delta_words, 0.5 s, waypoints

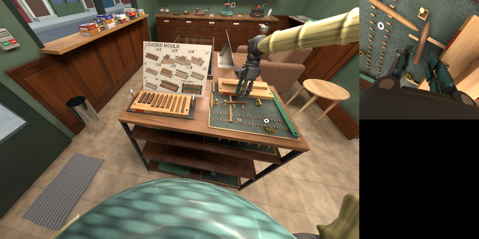R 362 411 579, 0 98 -18, 3 18 98, 42. Camera 493, 0 74 67, 100 0 0

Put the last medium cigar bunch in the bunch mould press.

R right 1 down 48 near 8 tipaway 1 cw 1 tipleft 1 close 15
